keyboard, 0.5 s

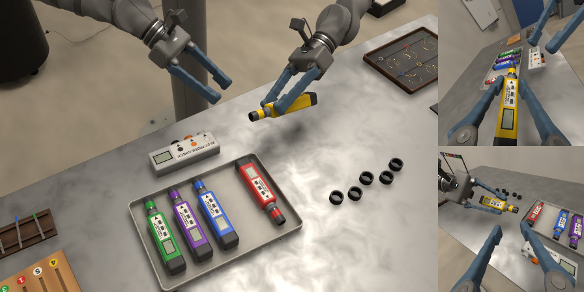R 0 628 664, 76 51 -41, -41 -12 -91, 44. L 126 653 638, -62 35 -71, -46 57 68, 34. Camera 1566, 0 78 62, 100 0 0

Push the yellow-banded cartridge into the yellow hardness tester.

R> a63 f15 s58 i4 e14 L> a27 f9 s68 i6 q28 j12 x10
